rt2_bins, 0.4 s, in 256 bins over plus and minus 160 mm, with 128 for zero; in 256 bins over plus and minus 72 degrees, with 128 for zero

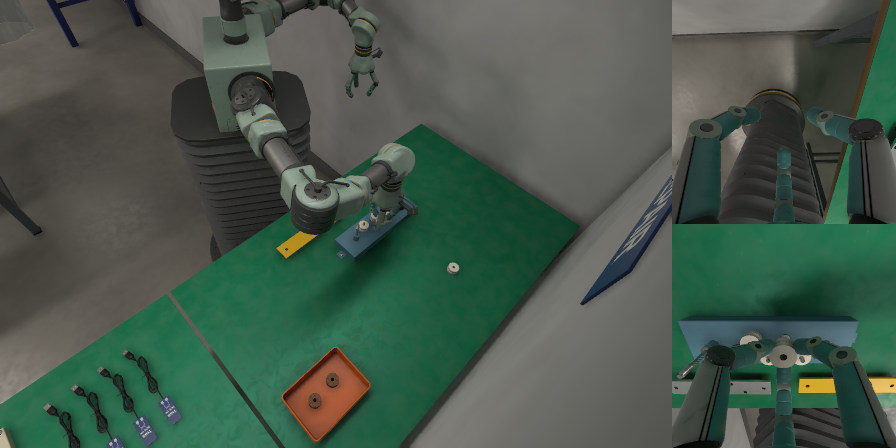R 367 -428 902, 0 0 -100, -100 -1 0, 26, tips 0 -21 146, 17 10 146, -18 10 146. L 440 137 949, 0 0 -100, 86 -52 0, 61, tips 0 38 146, 33 -19 146, -33 -19 147. Base. Camera 46 -1039 1787, 16 56 -81, 97 -22 4

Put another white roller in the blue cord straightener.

0 127 129 126 128 128 128 235 128 128 128 128 128 128 128 128 128 128 128 128 128 128 128 145 128 128 128 128 128 128 128 128 128 128 128 128
